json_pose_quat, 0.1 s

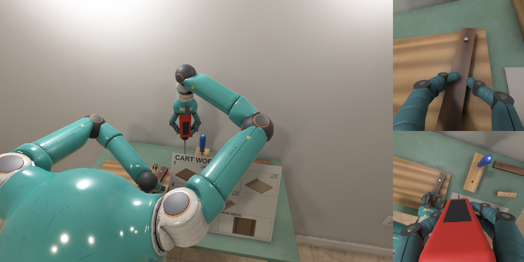R 465 -123 330, 3 2 -100, 41 -91 0, 35, tips 0 -26 145, 12 26 146, -12 26 146. L 385 5 47, 56 21 -80, 7 -98 -21, 22, tips 0 23 145, 12 -7 143, -12 -26 148. Base. Camera -265 -321 886, 79 16 -60, 23 -97 3
{"right": {"position": [0.465, -0.123, 0.330], "rotation": [0.004, -0.978, -0.210, -0.017], "gripper": 0.035, "thumb": [0.000, -0.026, 0.145], "index": [0.012, 0.026, 0.146], "middle": [-0.012, 0.026, 0.146]}, "left": {"position": [0.385, 0.005, 0.047], "rotation": [0.111, -0.950, -0.003, -0.293], "gripper": 0.022, "thumb": [0.000, 0.023, 0.145], "index": [0.012, -0.007, 0.143], "middle": [-0.012, -0.026, 0.148]}, "base": [0.000, 0.000, 0.000]}

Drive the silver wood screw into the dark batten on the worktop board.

{"right": {"position": [0.465, -0.123, 0.331], "gripper": 0.020, "thumb": [0.000, 0.008, 0.129], "index": [0.012, -0.002, 0.136], "middle": [-0.012, -0.002, 0.136]}, "left": {"position": [0.385, -0.001, 0.043], "rotation": [0.111, -0.950, -0.004, -0.293], "gripper": 0.007, "thumb": [0.000, 0.010, 0.142], "index": [0.012, -0.005, 0.142], "middle": [-0.012, -0.007, 0.142]}}
